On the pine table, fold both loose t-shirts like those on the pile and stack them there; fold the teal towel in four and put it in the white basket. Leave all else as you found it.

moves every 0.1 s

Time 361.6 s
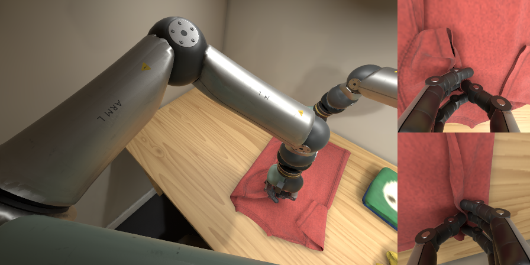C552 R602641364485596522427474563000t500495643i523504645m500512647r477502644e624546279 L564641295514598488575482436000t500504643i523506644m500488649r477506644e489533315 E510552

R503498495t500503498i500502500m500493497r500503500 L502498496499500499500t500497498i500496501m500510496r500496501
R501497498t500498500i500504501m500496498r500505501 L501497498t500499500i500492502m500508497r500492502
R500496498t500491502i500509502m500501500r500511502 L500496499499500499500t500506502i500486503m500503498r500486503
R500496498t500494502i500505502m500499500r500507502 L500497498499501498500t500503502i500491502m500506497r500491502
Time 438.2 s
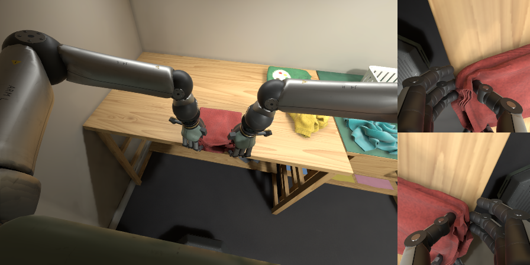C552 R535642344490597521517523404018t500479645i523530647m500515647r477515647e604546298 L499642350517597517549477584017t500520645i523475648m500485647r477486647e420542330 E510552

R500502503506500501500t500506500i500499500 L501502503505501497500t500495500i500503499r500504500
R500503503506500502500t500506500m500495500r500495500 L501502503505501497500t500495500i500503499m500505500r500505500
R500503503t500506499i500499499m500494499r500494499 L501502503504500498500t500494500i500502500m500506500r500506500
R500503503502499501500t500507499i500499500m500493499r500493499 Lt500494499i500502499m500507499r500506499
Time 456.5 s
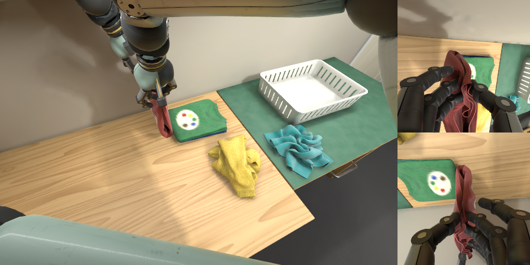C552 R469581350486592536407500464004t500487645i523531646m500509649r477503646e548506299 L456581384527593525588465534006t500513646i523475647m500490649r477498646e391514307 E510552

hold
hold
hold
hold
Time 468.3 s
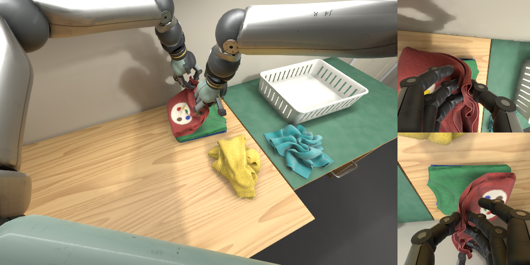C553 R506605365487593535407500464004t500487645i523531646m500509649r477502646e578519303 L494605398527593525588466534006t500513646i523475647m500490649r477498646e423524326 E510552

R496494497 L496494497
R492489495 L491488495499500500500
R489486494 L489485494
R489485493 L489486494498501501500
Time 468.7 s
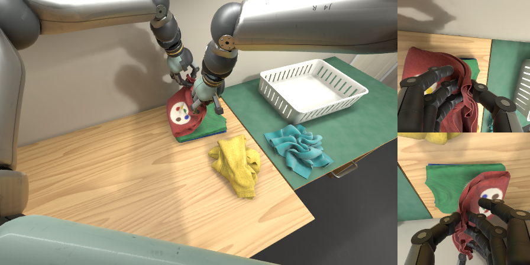C553 R503602364487593535407500464004t500487645i523531646m500509649r477502646e575517303 L490601397527593525588466534006t500513646i523475647m500490649r477498646e420522325 E510552

R490485494500501500500 L489487494
R490486494 L490486494
R489486494 L489486493499500501500e496490495
R488485493 L487486493498500501500
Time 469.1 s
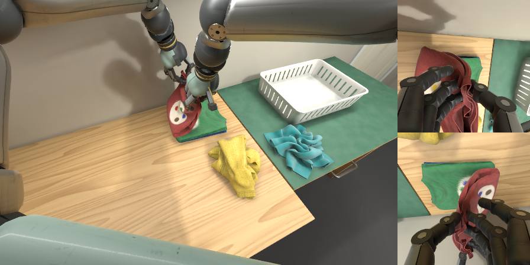C553 R498596362487593535406500465004t500487645i523531646m500509649r477502646e572514302 L485596395526594523588468534006t500513646i523475647m500490649r477498646e417518322 E510552

R487485492 L487486493498501501500
R486486492 L487487492498501501500
R486485492 L486487491497501502500
R485484491 L484486491497500502500
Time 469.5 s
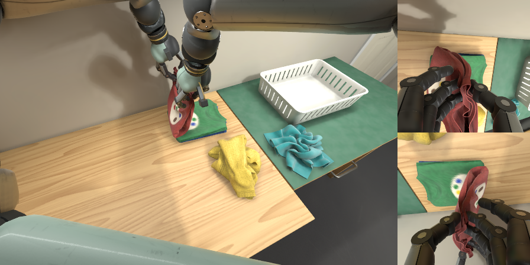C553 R492589359487593535406500465004t500487645i523531646m500509649r477502646e567511301 L479591392524595519589471534006t500513645i523475647m500490649r477498646e414514320 E510552

R484485490e486491497 L484487491497500502500
R482487489e485492497 L483489490497501502500
R481490489e484495498 L481492488497501502500
R480494488e483498499 L480495487
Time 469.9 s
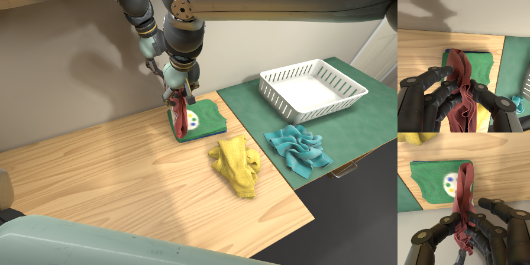C552 R484584355487593535406500465004t500487645i523531646m500509649r477502646e560507300 L471586388522597515590474534006t500513645i523475647m500490649r477498646e410512317 E510552

R477497486e481499499 L478498486499500501500
R477499486e481501500 L477500486
R486506490e488504502 L486506490
R497512496e497507504 L497512496
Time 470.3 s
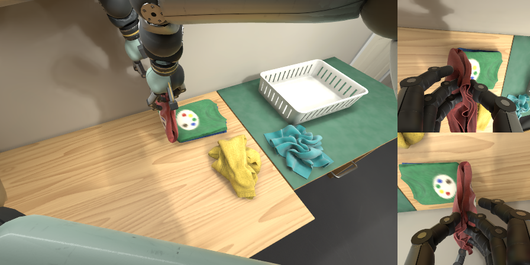C552 R475585350487593535406500465004t500487645i523531646m500509649r477502646e554508300 L462587383521597514590475535006t500513645i523475647m500490649r477498646e403512313 E510552

R508513501500500501500e506508504 L508514501
R516511504 L515511504
R521507506 L520507506
R524504507 L523503507501500499500
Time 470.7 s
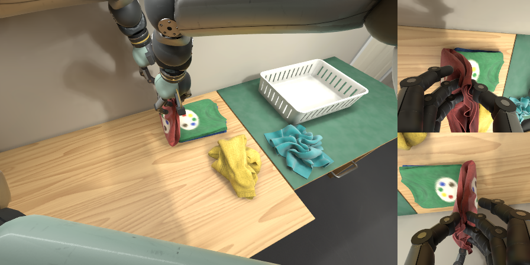C553 R479590351486593535406500465004t500487645i523531646m500509649r477502646e558510301 L466592384521597513591476535006t500513645i523475647m500490649r477498646e406514316 E510552

R525504508 L523503507
R523504507 L522504507501500499500
R521506507 L521505508
R520507508 L519506507501500499500
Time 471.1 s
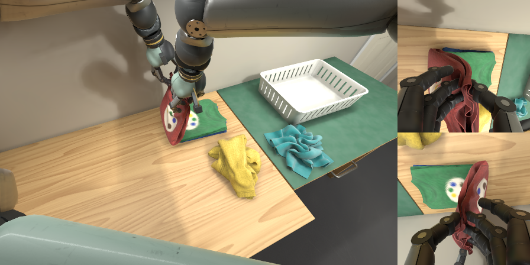C552 R489592355486593535407500464004t500487645i523531646m500509649r477502646e567512302 L476594388522596514590474534006t500513645i523475647m500490649r477498646e414516320 E510552

R520508507 L518507507
R519508506 L517507506501500499500
R516509506 L516507505
R515509506 L515507505500500499500
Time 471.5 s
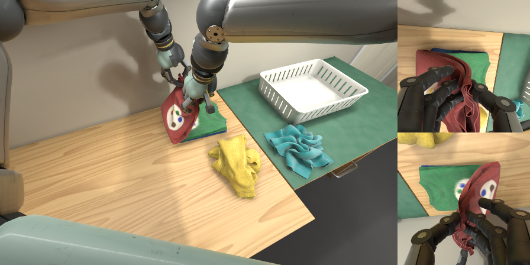C553 R497596359486593535406500465004t500487645i523531646m500509649r477502646e573515302 L483598392523596515590473534006t500513645i523475647m500490649r477498646e419518323 E510552

R514509505 L514509505500500499500
R514510505e507505501 L513509505501500499500
R513511504 L512510505
R512511504 L512510504
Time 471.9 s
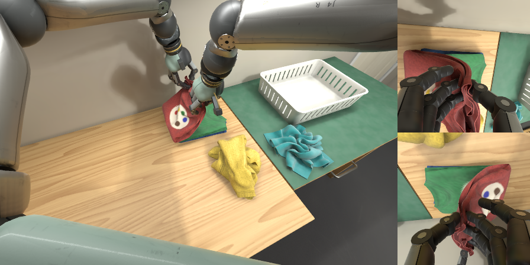C553 R504602362486593535406500465004t500487645i523531646m500509649r477502646e577517302 L490603395525596515590471534006t500513645i523475647m500490649r477498646e425521326 E510552

R512511504 L512510504501500499500
R511509504 L511509504
R506506502 L506505502
L502501499
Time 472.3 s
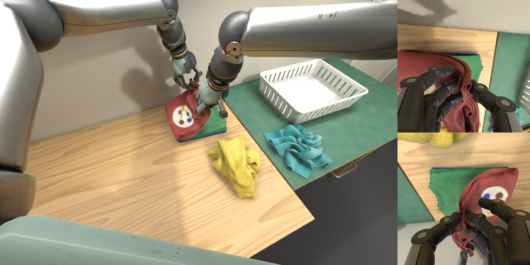C553 R508606364486593535407500465004t500487645i523531646m500509649r477502646e579520302 L494607397526595516589471534006t500513645i523475647m500490649r477498646e428524327 E510552

hold
hold
hold
hold
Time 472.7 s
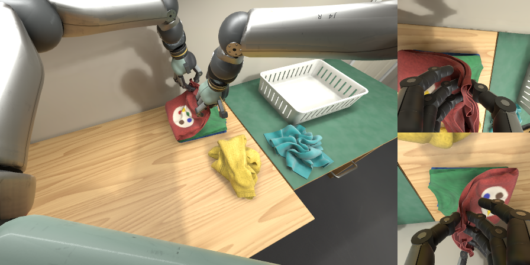C552 R508606364486593535406500465004t500487645i523531646m500509649r477502646e579520303 L494607397526595516589470534006t500513645i523475647m500490649r477498646e428524327 E510552

R502499499
hold
hold
hold
R504504500 L504504500
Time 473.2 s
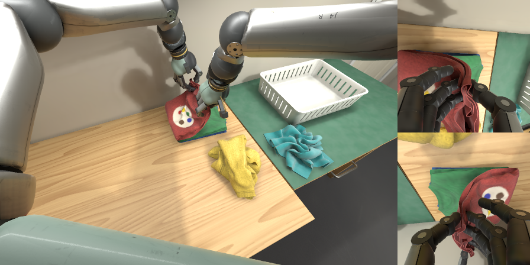C553 R508606364486593535406500465004t500487645i523531646m500509649r477502646e580520302 L494607397526595516589470534006t500513645i523475647m500490649r477498646e428524327 E510552

R507509502499500499500 L507509502
R508512503 L509511503
R508513503499500500500 L510512503500500500500
R509515503499500500500 L511513503
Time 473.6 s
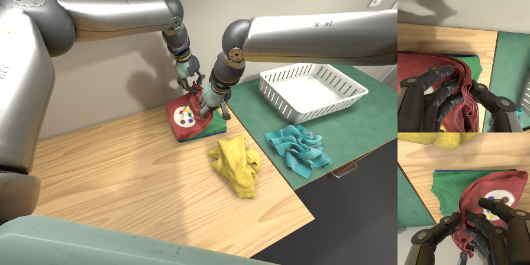C553 R511611365487593534406500465004t500487645i523531646m500509649r477502646e581523303 L497612398526595515589471534006t500513645i523475647m500490649r477498646e433527328 E510552

R510515504499500499500 L511514504500500500500
R510516504498500499500 L511515504500500501500
R509517503498500499500 L511515504500500501500
R509517503498500499500e497508503 L511515503
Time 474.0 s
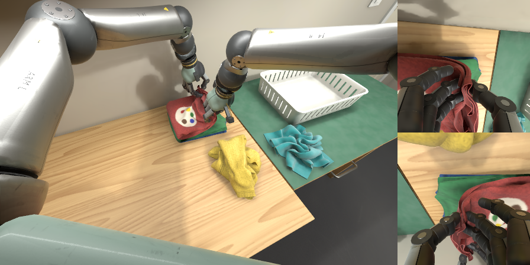C553 R515619368488594531406500465004t500487645i523531646m500509649r477502646e581527304 L502619401525596515590472534006t500513645i523475647m500490649r477498646e440532330 E510552

R508516503 L510515503500500501500
R507515503499500500500 L507515503
R507514502498500499500 L506514502500500501500
R505512502 L505513501500500501500
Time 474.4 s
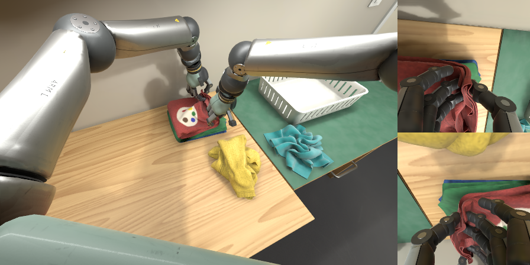C553 R518626369489595528406500465004t500487645i523531646m500509649r477502646e580530305 L505626403523596514590473534006t500513645i523475647m500490649r477498646e447537331 E510552

R503511501 L504512500500500501500
R502506500500500500500 L502507499
hold
hold
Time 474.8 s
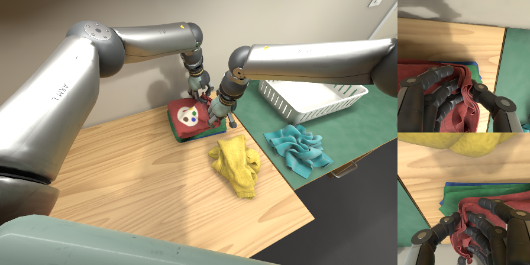C552 R519629370490596528407500464004t500487645i523531646m500509649r477502646e580532306 L506629403522596514590474534006t500513645i523475647m500490649r477498646e450539331 E510552

hold
L500500499
R499499499 L498499499
R496498498499500500500 L495496497501500501500
R493497497 L493495496
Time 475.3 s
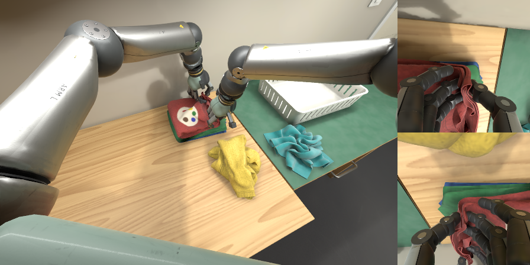C553 R518629370490596527407500464004t500487645i523531646m500509649r477502646e579532306 L505629403522597514590474534006t500513645i523475647m500490649r477498646e448538331 E510552

R491498496 L491497496501499500500
R493499497t500505498i500498500m500493497r500500499 L493499497t500494498i500501500m500508497r500500499
R497499498499500499500t500502499i500493501m500498498r500505501 L497498498500500500500t500498498i500505500m500503497r500495500
R500498499498500499500t500497500i500487501m500504498r500512501 Lt500501499i500509500m500498498r500490501
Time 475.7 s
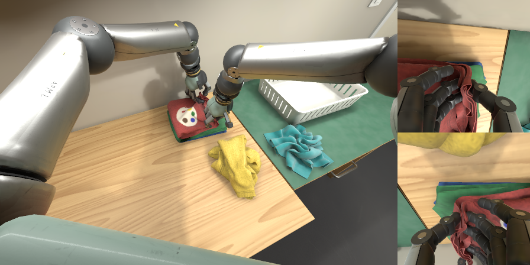C553 R516628369490596527407500464004t500487645i523531646m500509649r477502645e578532307 L503628402522596515590474535006t500513645i523475646m500490649r477497646e445537331 E510552

R501497499498500499500t500492500i500490500m500509498r500516501 L501497499t500506500i500506500m500493498r500486501
R502496500498500500500t500495500i500490500m500506499r500509501 L501497499t500503500i500507500m500496499r500491501
Rt500492499i500497499m500507499r500508500 L501496499t500506500i500501500m500493499r500492500
R504497500500500500500t500493500i500503500m500507500r500508500 L504497500t500507500i500496500m500493500r500492500
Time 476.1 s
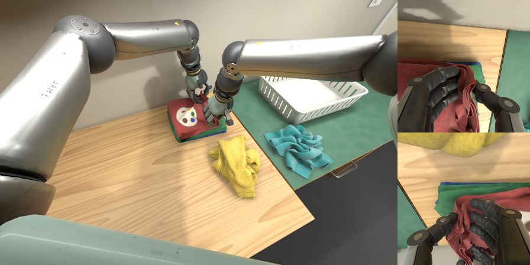C553 R516627369491597523407499464018t500481645i523518647m500517647r477516647e577532307 L503627402522596515590474535016t500518645i523483647m500484647r477485647e446537331 E510552

R509497502m500506500 L508497502t500507500i500494500m500493500r500492500
R513498504 L512498503
R515499505 L514499503
R516499505 L516499504
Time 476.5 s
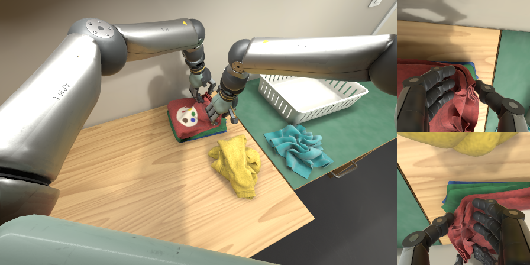C553 R521627371491597524407500464029t500476645i523522647m500522647r477523647e579531306 L508627404522597515590474535029t500524645i523478647m500478647r477477647e452538330 E510552

R516499505 L516499505
R517499505 L517499505
R517498505 L517498504
R516495505 L516495504
